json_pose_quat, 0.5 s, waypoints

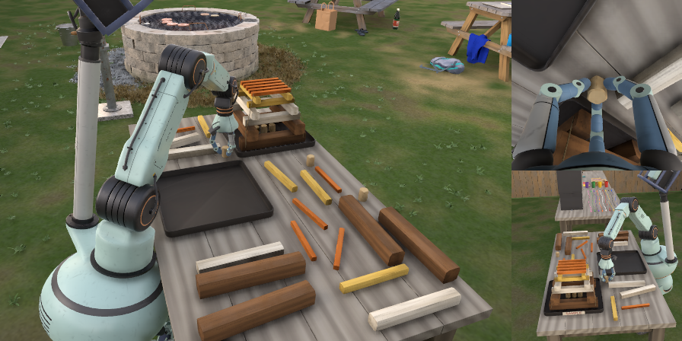R 440 316 32, 0 0 -100, 2 100 0, 23, tips 0 -19 146, 17 10 146, -17 10 146. Base. Camera -246 -858 763, 49 70 -52, 82 -57 2
{"arm": {"position": [0.440, 0.316, 0.032], "rotation": [0.000, 0.008, 1.000, 0.000], "gripper": 0.023, "thumb": [0.000, -0.019, 0.146], "index": [0.017, 0.010, 0.146], "middle": [-0.017, 0.010, 0.146]}, "base": [0.000, 0.000, 0.000]}

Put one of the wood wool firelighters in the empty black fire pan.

{"arm": {"position": [0.382, 0.275, 0.078], "rotation": [0.002, 0.035, 0.999, 0.001], "gripper": 0.007, "thumb": [0.000, -0.012, 0.143], "index": [0.009, 0.005, 0.142], "middle": [-0.008, 0.005, 0.142]}}
